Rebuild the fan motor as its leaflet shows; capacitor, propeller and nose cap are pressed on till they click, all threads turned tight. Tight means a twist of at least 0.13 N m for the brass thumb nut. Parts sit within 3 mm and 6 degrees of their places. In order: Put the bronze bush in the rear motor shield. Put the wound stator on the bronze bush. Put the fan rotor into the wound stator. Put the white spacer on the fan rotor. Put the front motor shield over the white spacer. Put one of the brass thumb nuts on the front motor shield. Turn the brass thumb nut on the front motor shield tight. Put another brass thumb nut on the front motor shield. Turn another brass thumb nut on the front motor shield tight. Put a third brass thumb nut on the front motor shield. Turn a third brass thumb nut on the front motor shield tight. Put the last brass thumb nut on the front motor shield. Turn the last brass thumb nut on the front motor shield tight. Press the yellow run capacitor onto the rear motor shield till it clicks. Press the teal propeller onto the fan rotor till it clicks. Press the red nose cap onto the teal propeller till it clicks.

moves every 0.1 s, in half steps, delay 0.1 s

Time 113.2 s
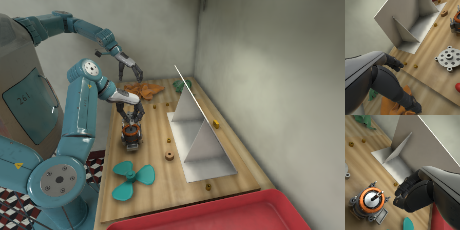C537 R462595374500600500594500533007t516535624i523553624m506560626e443579300 L445594456500600500402500519094t515508624i524399625m506399625e358533496

R484492524e508488525
hold
hold
hold
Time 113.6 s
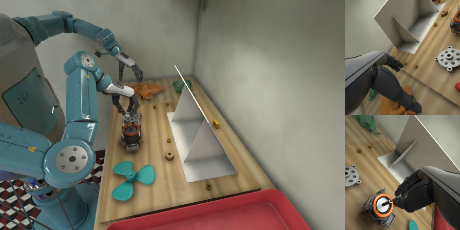C537 R458593380500600500594500533007t516535624i523553625m506560626e445576307 L445594456500600500402500520094t515508624i524399625m506399625e358533496

R503508503e503496497
R504514507t499511496i500498499m500491495e506494495
R504518505e505492493
R503518503e504494489
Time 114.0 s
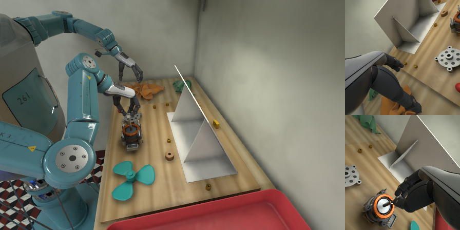C537 R458595381500600500594500533007t516535624i524553624m506560625e445576306 L445594456500600500402500519094t515508624i524399625m506399625e358533496

R500522500e499502490
R500526500
R500518500
hold
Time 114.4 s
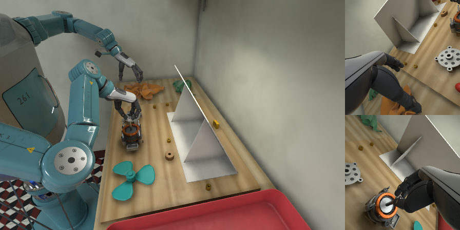C537 R458600381500600500594500533007t516534624i524553624m506560625e445576304 L445594456500600500402500520094t515508624i524399625m506399625e358533496

hold
R500504500
R500508500
R500510500
R500508500
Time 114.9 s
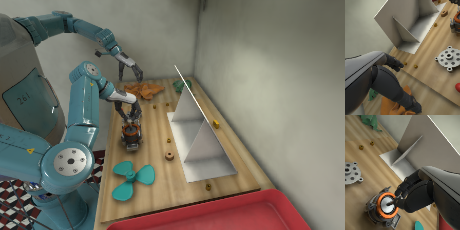C537 R458601381500600500594500533007t516535624i524553624m506560625e445577304 L445594456500600500402500520094t515508624i524399625m506399625e358533496

hold
R500506497500500500500
hold
hold
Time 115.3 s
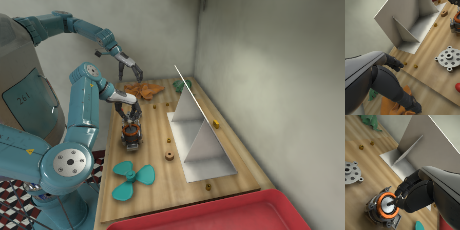C537 R458601381500600500594500533007t516535624i524552624m506560625e445577304 L445594456500600500402500519094t515508624i524399625m506399625e358533496

R500502500
R500498500
R500498500
R497498500
